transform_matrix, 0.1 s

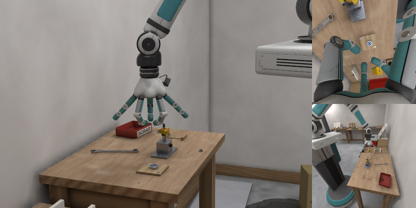R 455 337 144, 0 0 -100, -65 76 -1, 38, tips 0 -27 132, 113 -37 129, 16 22 132, -16 22 132, -112 -37 129. Base. Camera -380 1311 498, 62 -75 -22, -77 -64 -2
matrix: -0.760 -0.650 0.004 0.455 -0.650 0.760 -0.004 0.337 0.000 -0.005 -1.000 0.144; gripper: 0.038; thumb: 0.000 -0.027 0.132; index: 0.113 -0.037 0.129; middle: 0.016 0.022 0.132; ring: -0.016 0.022 0.132; little: -0.112 -0.037 0.129
base: 0.000 0.000 0.000

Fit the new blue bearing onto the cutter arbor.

matrix: -0.684 -0.730 0.001 0.432 -0.730 0.684 -0.002 0.355 0.000 -0.002 -1.000 0.107; index: 0.112 -0.037 0.129; middle: 0.015 0.022 0.132; ring: -0.015 0.022 0.132; little: -0.113 -0.037 0.129
